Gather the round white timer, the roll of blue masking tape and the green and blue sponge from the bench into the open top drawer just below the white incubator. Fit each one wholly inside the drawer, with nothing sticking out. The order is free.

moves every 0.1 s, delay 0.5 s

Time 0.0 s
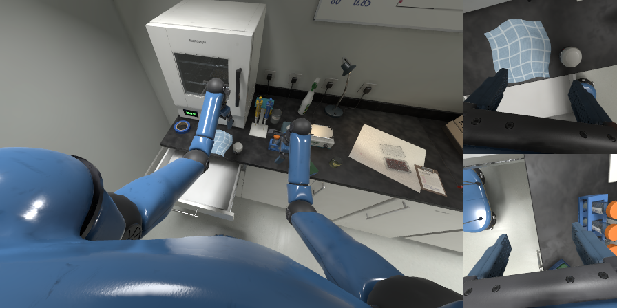C556 R562662362490598515521487597094e561633278 L489646401506599513580504440094e468618321

hold
R506498499501503501500 L503499497502500498500
R516496498503507502500 L507499494505501495500
R525494497506510504500 L511499491509502492500
R531492496507514506500 L514498490512502490500
R532491496507516507500 L515497489512502488500
R530492496507515508500 L515497489513502488500
R528493498508515508500 L514497491513501488500
R527493498507515508500 L513497491513502488500
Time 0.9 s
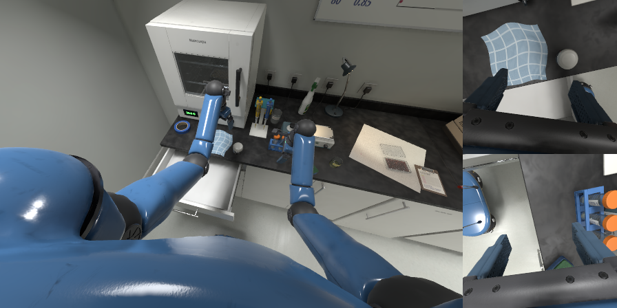C556 R569661361488597521531483594094e564635275 L492646399513597521579503439094e467623316

R527493498507515509500 L513497490513502488500
R527493498507515509500 L514497489513502488500
R527493497506514510500 L513497490511501490500
R527492497506514511500 L510497492508501493500
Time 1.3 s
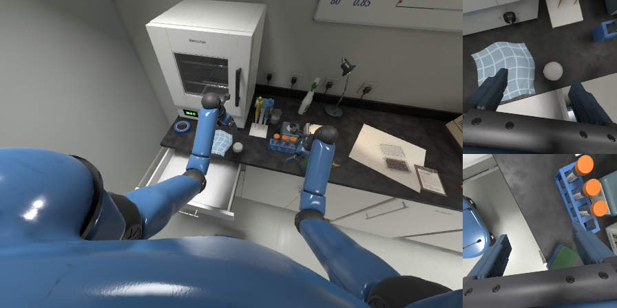C556 R582657360484592535554479581094e569637270 L498645395530587539578501437094e464633304

R528492498507514511500 L506498495504501496500
R529492498507513511500
R530492497506512512500
R531492497505512513500 L499501500500500500500
